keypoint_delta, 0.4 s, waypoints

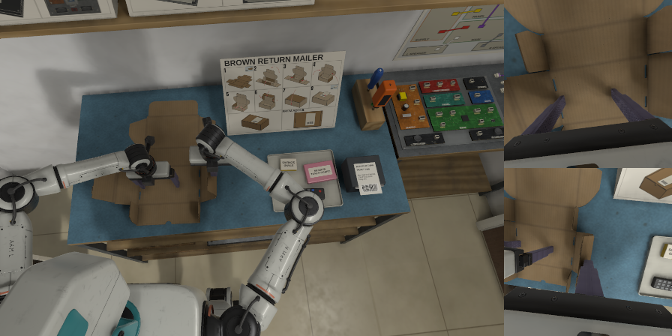R -120 1025 373, -7 100 0, 100 7 5, 0. L -323 1126 362, 0 100 0, 100 0 4, 113. Base. Camera 1141, 1 94 35, 100 -1 0

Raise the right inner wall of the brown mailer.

R475461501467492498475499498 L501513501501502498492498498 B500500500
